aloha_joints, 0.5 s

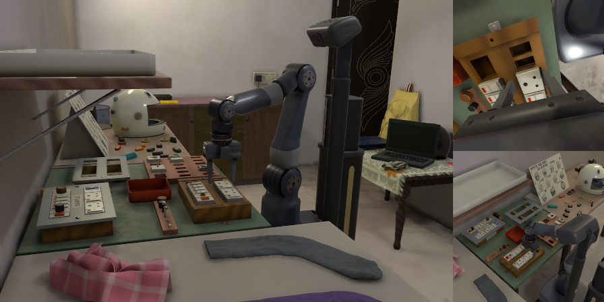R joints -21 -4 104 0 80 -70, 310 99 48, 0 0 -100, -100 -3 0, 62. Torso joints 308. Base. Camera 614 1330 462, -24 -94 -25, -97 25 1
[-0.373, -0.075, 1.818, 0.004, 1.398, -1.227, 0.56, 0.308, 0.000, 0.000, 0.000]

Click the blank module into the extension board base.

[0.011, -0.067, 1.799, 0.003, 1.411, -1.611, 0.56, 0.309, 0.000, 0.000, 0.000]
